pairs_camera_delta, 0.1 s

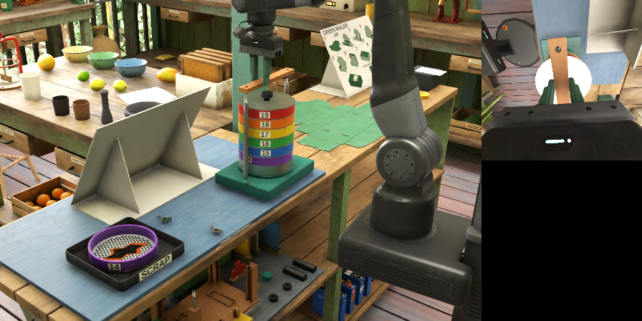R 53 -218 1581, 0 91 42, -81 -25 54, 27. Camera 796, 0 -91 -42

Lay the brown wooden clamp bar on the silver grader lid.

position x=-1 y=+2 z=+1 grip=-26
